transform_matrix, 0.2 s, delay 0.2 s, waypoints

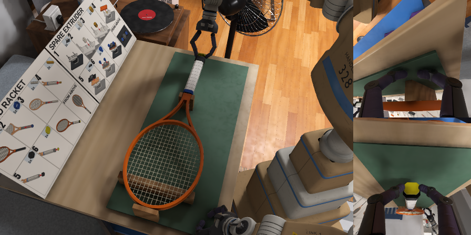R 361 -538 77, 28 49 -82, -87 50 0, 29, tips 0 -24 146, 0 22 146. L 537 127 9, 29 -50 -82, 87 50 0, 18, tips 0 18 130, 0 -17 131. Base. Camera 696 386 975, -14 -56 -82, -97 23 0
right matrix: -0.408 -0.869 0.280 0.361 -0.714 0.495 0.494 -0.538 -0.568 0.002 -0.823 0.077; gripper: 0.029; thumb: 0.000 -0.024 0.146; index: 0.000 0.022 0.146
left matrix: -0.408 0.866 0.288 0.537 0.707 0.500 -0.500 0.127 -0.578 -0.001 -0.816 0.009; gripper: 0.018; thumb: 0.000 0.018 0.130; index: 0.000 -0.017 0.131
base: 0.000 0.000 0.000

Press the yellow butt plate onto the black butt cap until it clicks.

right matrix: -0.411 -0.866 0.284 0.367 -0.711 0.500 0.495 -0.529 -0.570 0.002 -0.822 0.076; gripper: 0.014; thumb: 0.000 -0.015 0.143; index: 0.000 0.009 0.143
left matrix: -0.410 0.866 0.287 0.537 0.708 0.501 -0.497 0.128 -0.574 -0.001 -0.819 0.004; gripper: 0.026; thumb: 0.000 0.021 0.132; index: 0.000 -0.022 0.134
